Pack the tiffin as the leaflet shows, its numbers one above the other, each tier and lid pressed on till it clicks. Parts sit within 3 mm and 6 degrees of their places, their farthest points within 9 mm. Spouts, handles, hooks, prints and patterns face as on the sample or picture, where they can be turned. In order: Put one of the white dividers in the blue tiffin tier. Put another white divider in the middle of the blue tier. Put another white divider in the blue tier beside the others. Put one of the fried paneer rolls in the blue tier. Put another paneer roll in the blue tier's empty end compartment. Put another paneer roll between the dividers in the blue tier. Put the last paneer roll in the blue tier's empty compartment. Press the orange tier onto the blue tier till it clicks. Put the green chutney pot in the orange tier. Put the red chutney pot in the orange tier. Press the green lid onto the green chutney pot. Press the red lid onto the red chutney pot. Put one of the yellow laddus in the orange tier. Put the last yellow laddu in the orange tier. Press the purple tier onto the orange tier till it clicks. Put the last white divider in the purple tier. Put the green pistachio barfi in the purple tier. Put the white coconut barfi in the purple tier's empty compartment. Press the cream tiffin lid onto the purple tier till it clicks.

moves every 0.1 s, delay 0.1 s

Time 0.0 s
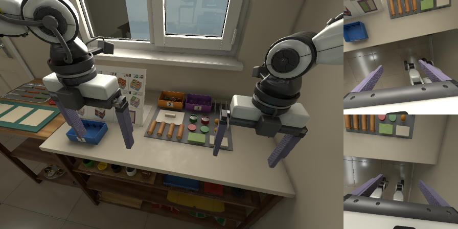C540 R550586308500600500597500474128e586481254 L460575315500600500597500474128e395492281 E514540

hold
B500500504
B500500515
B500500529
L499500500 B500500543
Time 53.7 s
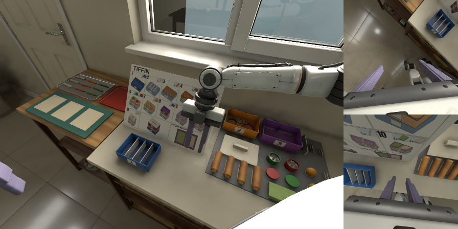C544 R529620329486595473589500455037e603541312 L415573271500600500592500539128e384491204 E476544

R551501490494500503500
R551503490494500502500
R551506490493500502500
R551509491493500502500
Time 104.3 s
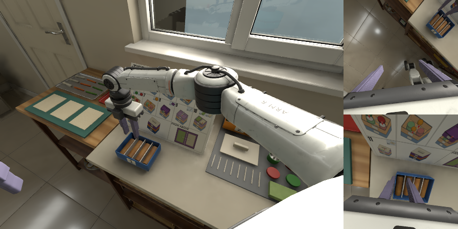C544 R461627353500600500590500457040e526546318 L415572271500600500592500539128e385491204 E476544

R490503481
R491503481
R493502484
R495502488
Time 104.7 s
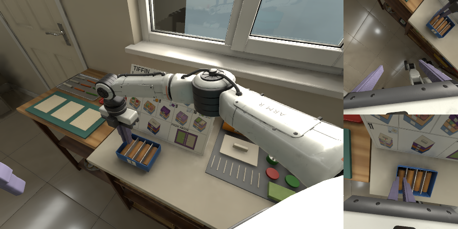C544 R456629344500600501590500457000e525547317 L415573271500600500592500539128e385491204 E476544

R497501493
hold
hold
hold
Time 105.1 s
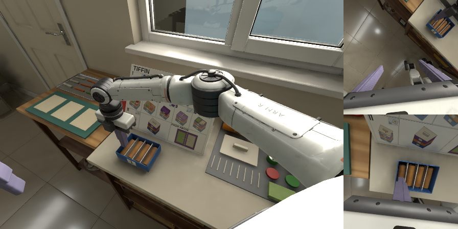C544 R455630342500600500590500457000e525547317 L415573271500600500592500539128e385491204 E476544

R500506500
R500512500
R500513500
R500510501
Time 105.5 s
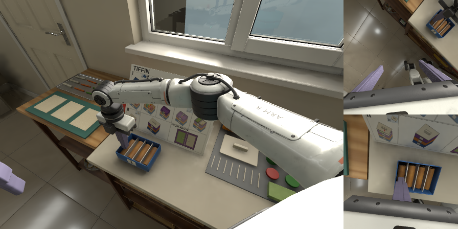C544 R455633342500600500590500457000e524549316 L415573271500600500592500539128e384491204 E476544

R500507500
R500505500
hold
hold
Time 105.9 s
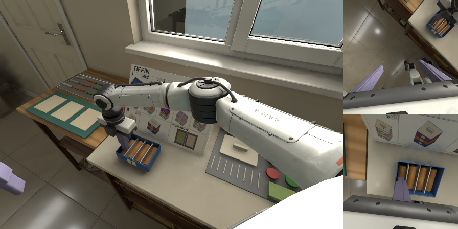C544 R455636342500600500590500457000e524551315 L415573271500600500592500539128e384491204 E476544

R501501502
R502501504
R502500504
R502500504
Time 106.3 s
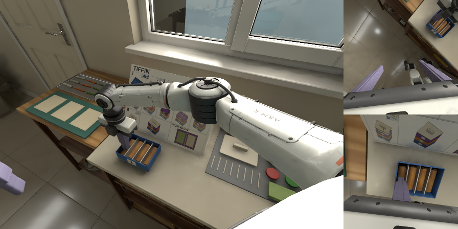C544 R456636343500600500590500457000e524551315 L415573271500600500592500539128e384491204 E476544

R502501504
R502501504
hold
R500499501
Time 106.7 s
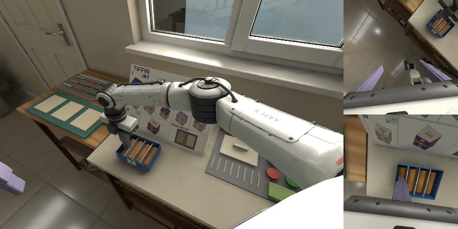C544 R456636344500600500590500457000e524551315 L415573271500600500592500539128e384491204 E476544

R500493500
R500486501500500500540
R503484507
R505486512
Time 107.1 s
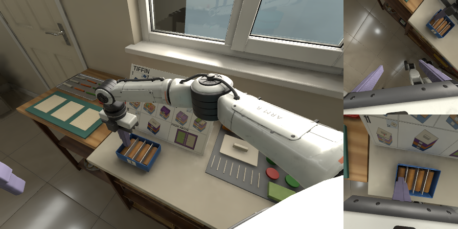C544 R457631345500600500590500457000e525549317 L415573271500600500592500539128e384491204 E476544

R506491514
R506495512
R503498507
hold
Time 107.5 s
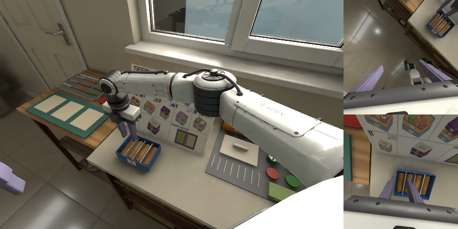C544 R459628350500600500590500457040e526547317 L415573271500600500592500539128e384491204 E476544

hold
hold
R508499494500497500540e514495507
R517497486500494500540e526492514
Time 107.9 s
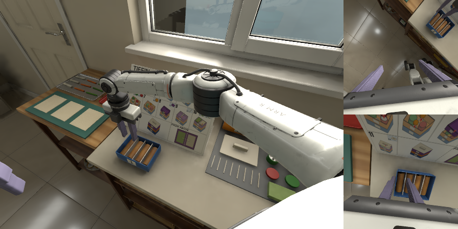C544 R461628349500600500591500459040e528546318 L415573271500600500592500539128e385491204 E476544

R527494478500491500540
R534491471500488500540
R539490467500487500540
R541490466499486499540
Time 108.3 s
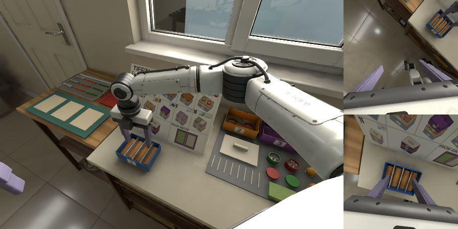C544 R474624337499600502597501474097e548542325 L415573271500600500592500539128e384491204 E476544

R542491467499485499526e541489505
R544491470499485499500 Le500499500
R548491476499485499500
R551493485499484499500
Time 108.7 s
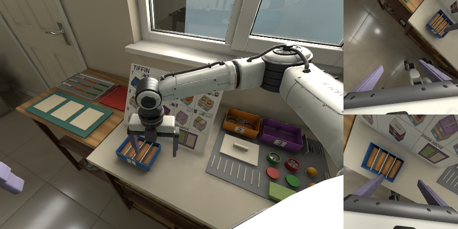C544 R491621325499600501600501494123e563539326 L415573271500600500592500539128e385491204 E476544

R553496494499484499500
R553496503499485499500
R553497509499486499500
R553497511500486499500
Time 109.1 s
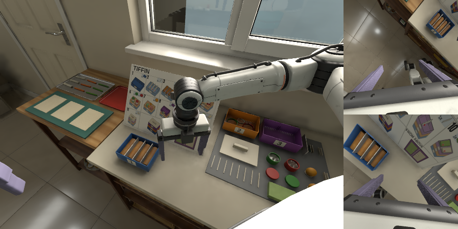C544 R518619324499600500598501521123e592536319 L415573271500600500592500539128e384491204 E476544

R553497511500486499500
R553498511500486499500
R553498511500485499500
R553498512500485499500
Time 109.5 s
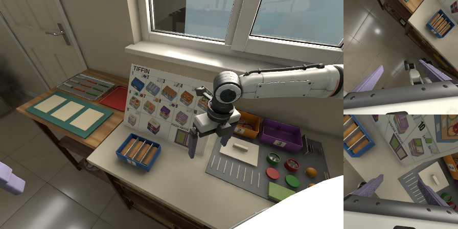C544 R541618328499600501591500542123e612536305 L415573271500600500592500539128e384491204 E476544

R552498515500486499500
R550499519500485499500
R546500525500484499500
R541501532500484499500
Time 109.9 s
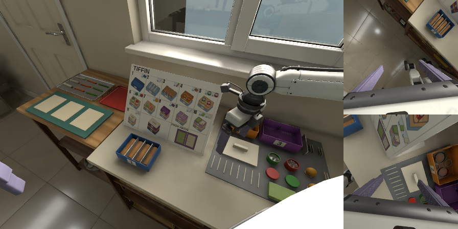C544 R561617335499600500581500559123e622536294 L415573271500600500592500539128e384491204 E476544

R535502540500485499500
R529503545500485499500
R525504547501485499500e487497517 Le500500500
R523504549501486499500
